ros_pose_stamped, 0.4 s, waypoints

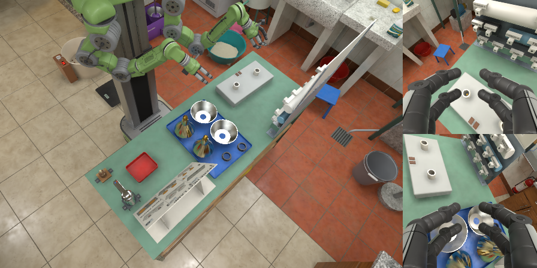R 430 117 345, 55 50 -67, 83 -35 43, 26, tips 18 -21 147, 18 21 147, -18 21 147, -18 -21 147. L 459 539 360, 56 50 -67, 57 -81 -13, 26, tips 18 21 146, 18 -21 147, -18 -21 147, -18 21 147. Base. Camera 970 -571 1356, -28 38 -88, 69 71 9
right_pose: {position: {x: 0.4295, y: 0.1171, z: 0.3447}, orientation: {x: -0.715, y: -0.570, z: -0.405, w: 0.025}}
right_gripper: {position: 0.0264}
right_thumb: {thumb_x: 0.0184, thumb_y: -0.0211, thumb_z: 0.1466}
right_index: {index_x: 0.0184, index_y: 0.0213, index_z: 0.1468}
right_middle: {middle_x: -0.0184, middle_y: 0.0213, middle_z: 0.1468}
right_ring: {ring_x: -0.0184, ring_y: -0.0210, ring_z: 0.1467}
left_pose: {position: {x: 0.4595, y: 0.5393, z: 0.3604}, orientation: {x: -0.878, y: -0.251, z: -0.367, w: 0.177}}
left_gripper: {position: 0.0263}
left_thumb: {thumb_x: 0.0184, thumb_y: 0.0213, thumb_z: 0.1464}
left_index: {index_x: 0.0184, index_y: -0.0210, index_z: 0.1465}
left_middle: {middle_x: -0.0184, middle_y: -0.0210, middle_z: 0.1465}
left_ring: {ring_x: -0.0184, ring_y: 0.0211, ring_z: 0.1465}
base: {forward: 0.0000, left: 0.0000, turn_left: 0.000}

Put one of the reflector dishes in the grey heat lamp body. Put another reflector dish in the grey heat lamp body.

right_pose: {position: {x: 0.4314, y: 0.1155, z: 0.3022}, orientation: {x: -0.726, y: -0.565, z: -0.390, w: 0.037}}
right_gripper: {position: 0.0265}
right_thumb: {thumb_x: 0.0184, thumb_y: -0.0215, thumb_z: 0.1471}
right_index: {index_x: 0.0184, index_y: 0.0216, index_z: 0.1468}
right_middle: {middle_x: -0.0184, middle_y: 0.0216, middle_z: 0.1468}
right_ring: {ring_x: -0.0184, ring_y: -0.0216, ring_z: 0.1468}
left_pose: {position: {x: 0.4624, y: 0.5347, z: 0.3160}, orientation: {x: -0.882, y: -0.244, z: -0.365, w: 0.172}}
left_gripper: {position: 0.0261}
left_thumb: {thumb_x: 0.0184, thumb_y: 0.0207, thumb_z: 0.1464}
left_index: {index_x: 0.0184, index_y: -0.0208, index_z: 0.1468}
left_middle: {middle_x: -0.0184, middle_y: -0.0208, middle_z: 0.1468}
left_ring: {ring_x: -0.0184, ring_y: 0.0217, ring_z: 0.1469}
base: {forward: 0.0000, left: -0.0003, turn_left: 0.000}
